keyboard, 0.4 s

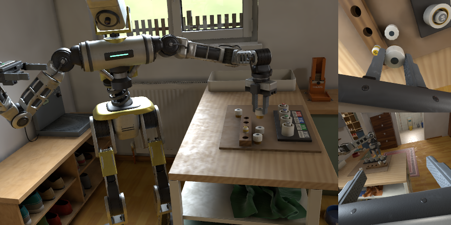R -460 211 1018, 99 7 -11, -11 1 -99, 110. L 317 467 1162, -1 100 0, 64 0 -76, 34. Base. Camera 599, -3 36 93, 100 9 0

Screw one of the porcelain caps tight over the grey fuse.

L> d86 f6 s6 q31 x9
